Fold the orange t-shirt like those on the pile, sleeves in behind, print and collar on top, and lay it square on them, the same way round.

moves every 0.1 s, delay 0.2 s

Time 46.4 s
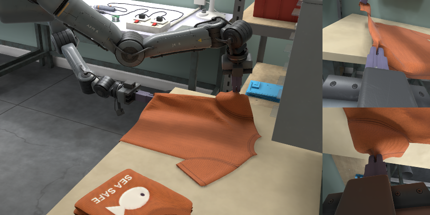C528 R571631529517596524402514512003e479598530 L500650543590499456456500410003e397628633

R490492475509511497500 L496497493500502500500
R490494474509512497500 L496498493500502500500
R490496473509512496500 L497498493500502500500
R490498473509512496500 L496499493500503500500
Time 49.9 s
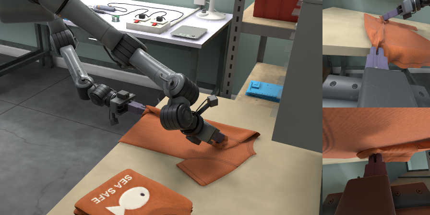C528 R552648481567557548441500581003e478600528 L494656530583500444444502417003e398627627

R504480510502495497500 L500496502505499497500
R504480511503494497500 L501497503505499497500
R505480512503494497500 L501496504506498496500
R505480513503493496500 L502495504507498496500
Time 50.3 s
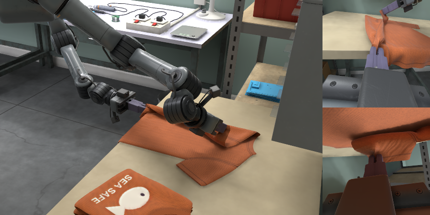C528 R554640485565553555436500577003e477601527 L494655531584500446446510416003e398627629

R506481515503492496500 L502495505507498496500
R507482517503492497500 L502496505507498495500
R507483519503491498500 L503497506507498495500
R507485521503490499500e505493502 L503497506508498495500
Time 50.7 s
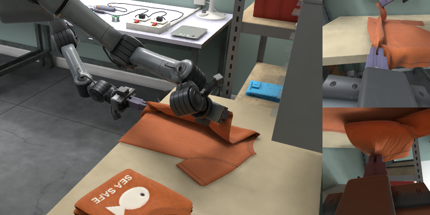C528 R556632490561548562429500570003e478600527 L495653532585501448449520416003e399627630

R508486522502490499500e507490509 L503497506508498495500
R509487524502489498500e508487514 L503497506508498495500
R509490524503489498500e509486513 L503498507509498496500
R508492524502490498500e509487510 L503498507509498496500
